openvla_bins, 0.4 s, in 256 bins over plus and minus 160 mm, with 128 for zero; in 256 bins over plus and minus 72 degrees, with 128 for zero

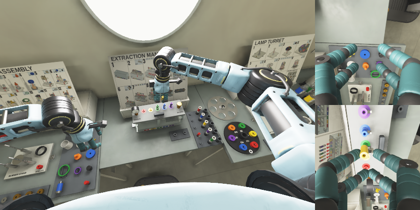R 9 -33 605, -8 59 80, 19 80 -57, 16, tips 19 -16 131, 19 16 131, -19 8 128, -19 -4 127. L -265 145 504, 0 57 82, 21 80 -55, 32, tips 19 24 131, 19 -24 131, -19 -24 131, -19 23 131. Base. Head -5 55. Camera 717, 0 -57 -82

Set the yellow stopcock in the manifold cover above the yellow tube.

96 150 151 128 128 128 3 128 128 128 128 128 128 128 128 128 128 128 128 128 128 128 128 128 128 72 128 128 128 128 128 128 128 128 128 128 128 128 128 128 128 128 128
